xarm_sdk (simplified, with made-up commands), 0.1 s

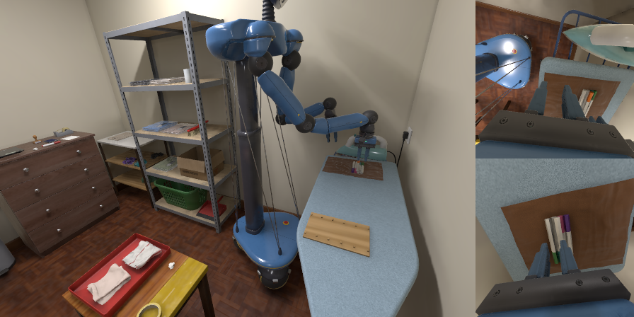R 534 66 952, 0 1 -100, -100 -2 0, 23. L 358 192 995, 15 1 -99, 99 2 15, 31. Base. Camera 535 -1164 1476, -50 76 -41, 85 52 -8
right.set_servo_cartesian([534.0, 65.5, 952.3, 179.9, 0.3, -88.8])
right.set_gripper_position(209)
left.set_servo_cartesian([357.7, 192.1, 995.4, 171.3, -0.1, 91.2])
left.set_gripper_position(282)
base.move(0.0, 0.0, 0.0)

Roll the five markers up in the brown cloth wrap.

right.set_servo_cartesian([549.4, 48.0, 957.9, 179.8, 0.3, -88.8])
right.set_gripper_position(214)
left.set_servo_cartesian([399.2, 180.4, 988.7, 173.4, 0.1, 91.3])
base.move(0.0, -0.1, 0.0)
